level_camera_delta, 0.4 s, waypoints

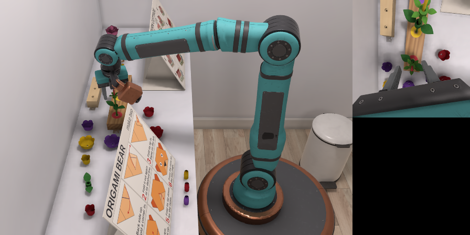R -237 910 1130, -6 98 17, 94 0 33, 54. Base. Camera 1048, 0 67 74, 100 0 0

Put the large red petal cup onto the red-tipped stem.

R502458496499498500500 B500500500
